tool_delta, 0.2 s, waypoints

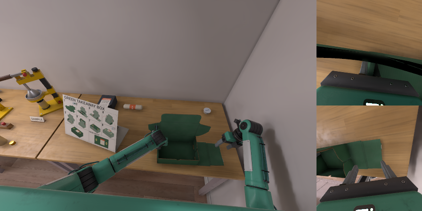R 383 740 344, -30 96 1, 95 30 -5, 70. L 2 830 406, 1 95 33, 100 0 -5, 9. Base. Camera 1732, 0 74 67, 100 0 0

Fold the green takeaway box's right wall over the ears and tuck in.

R500501504500500500500 L501465501500502500491 B500500500
